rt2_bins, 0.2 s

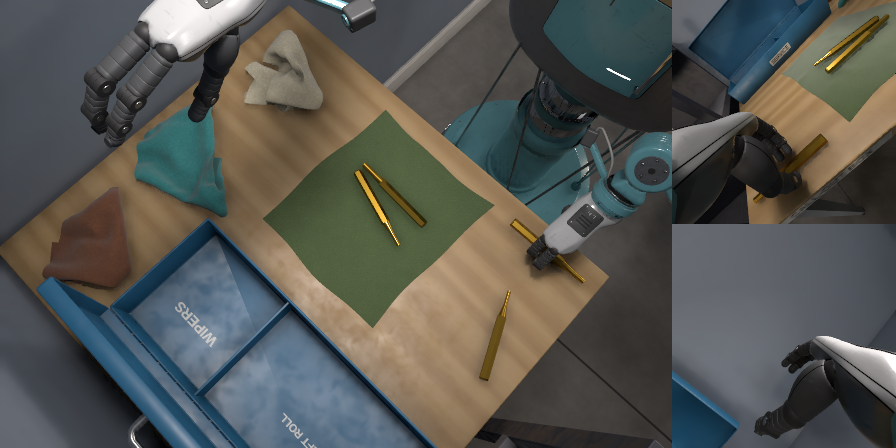R 761 -201 1338, 67 0 -74, 74 -1 67, 80, tips 15 -1 124, 21 94 125, 4 95 125. L 400 149 876, -3 1 -100, -100 2 3, 29, tips 15 -25 124, 21 -69 125, 4 -69 125. Base. Camera 821 64 1773, -21 -20 -96, -70 72 1

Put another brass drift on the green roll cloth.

0 128 128 128 128 128 128 41 128 128 128 128 128 128 128 128 128 130 128 125 126 126 127 179 128 128 128 128 128 128 128 128 128 128 128 128
